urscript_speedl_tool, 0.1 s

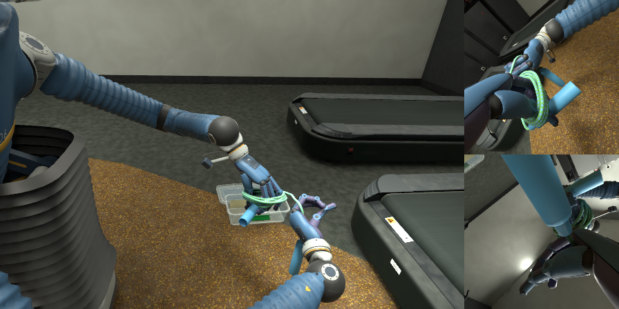R 260 499 670, 57 -22 79, -82 -12 56, 10, tips 15 5 143, 19 32 126, 5 28 113, -9 24 107. L 80 546 701, 6 100 -4, -87 7 48, 24, tips 18 -28 145, 26 -67 142, 7 -67 142, -9 -104 138. Camera 1001, 2 47 88, 100 -4 0

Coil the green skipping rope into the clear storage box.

speedl(in_tool([0.015, 0.071, -0.199, 0.00, 0.00, 0.00]), a=5) # right
rq_move(234) # right
set_thumb([0.000, 0.000, 0.000]) # right
set_index([0.000, 0.000, 0.000]) # right
set_middle([0.000, 0.000, 0.000]) # right
set_ring([0.000, 0.000, 0.000]) # right
speedl(in_tool([-0.183, -0.113, 0.053, 0.00, 0.00, 0.00]), a=5) # left
rq_move(235) # left
set_thumb([0.000, 0.000, 0.000]) # left
set_index([0.000, 0.000, 0.000]) # left
set_middle([0.000, 0.000, 0.000]) # left
set_ring([0.000, 0.000, 0.000]) # left
